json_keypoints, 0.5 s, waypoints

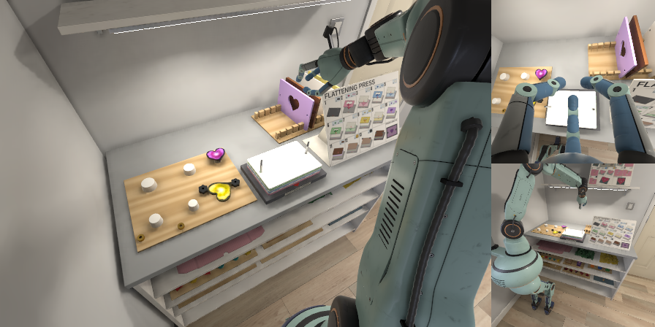R 560 -297 1224, 71 17 -68, -29 -82 -50, 27, tips 0 -22 147, 19 11 147, -19 11 147. Base. Head -27 46. Camera 41 174 1561, 62 -31 -72, -45 -89 0
{"arm": {"points": [474.4, -317.1, 1305.4, 566.9, -277.7, 1235.7, 553.3, -316.4, 1211.9], "thumb": [0.0, -21.5, 146.6], "index": [19.1, 10.7, 146.6], "middle": [-18.8, 10.7, 146.6]}, "base": [0.0, 0.0, 0.000], "head": [-0.469, 0.806]}

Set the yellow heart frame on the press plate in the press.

{"arm": {"points": [474.2, -317.6, 1305.1, 566.8, -278.1, 1235.5, 553.2, -316.9, 1211.7], "index": [18.8, 10.6, 146.5], "middle": [-18.8, 10.7, 146.7]}, "base": [9.3, -26.3, 0.001], "head": [-0.469, 0.808]}
